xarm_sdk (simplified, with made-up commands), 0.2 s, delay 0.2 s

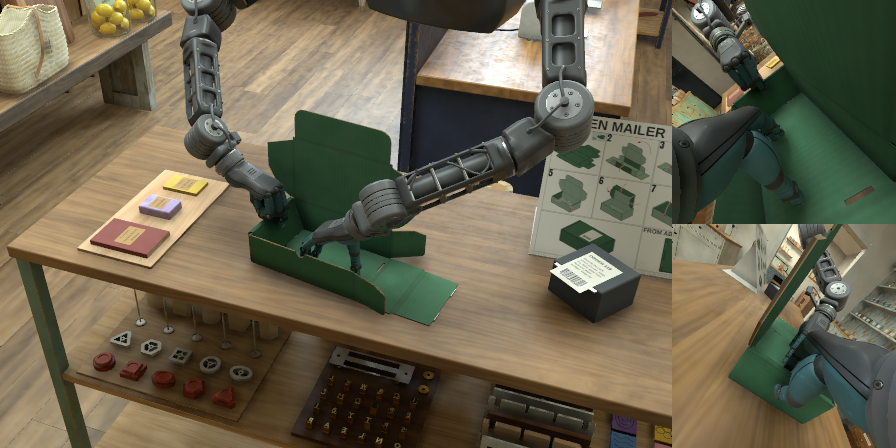R 465 -127 895, 0 24 -97, -6 97 24, 3, tips 16 36 122, 15 66 125, 7 43 69, -10 41 62. L 481 38 858, -2 -2 -100, -2 100 -2, 89, tips 13 2 125, 21 -102 126, 4 -101 126, -13 -102 122. Base. Camera 1488 665 1776, -70 -44 -57, -53 85 1
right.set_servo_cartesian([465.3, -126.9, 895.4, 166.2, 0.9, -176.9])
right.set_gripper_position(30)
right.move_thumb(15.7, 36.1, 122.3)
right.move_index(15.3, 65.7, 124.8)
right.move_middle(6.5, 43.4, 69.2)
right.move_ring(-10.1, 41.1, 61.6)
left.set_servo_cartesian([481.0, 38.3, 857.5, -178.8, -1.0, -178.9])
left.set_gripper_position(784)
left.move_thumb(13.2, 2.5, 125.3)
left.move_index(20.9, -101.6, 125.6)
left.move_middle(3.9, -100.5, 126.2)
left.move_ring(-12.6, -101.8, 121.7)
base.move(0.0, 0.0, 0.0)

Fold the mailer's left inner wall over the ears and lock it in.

right.set_servo_cartesian([464.8, -128.1, 895.3, 166.2, 0.9, -176.9])
right.set_gripper_position(0)
right.move_thumb(16.9, 48.1, 118.4)
right.move_index(17.3, 49.7, 120.6)
right.move_middle(6.5, 43.9, 68.0)
right.move_ring(-10.1, 41.1, 60.4)
left.set_servo_cartesian([479.5, 37.3, 854.8, -178.1, -1.2, -179.0])
left.set_gripper_position(758)
left.move_thumb(13.7, 0.3, 126.4)
left.move_index(20.8, -101.0, 125.7)
left.move_middle(3.8, -99.7, 125.4)
left.move_ring(-12.5, -101.2, 121.6)
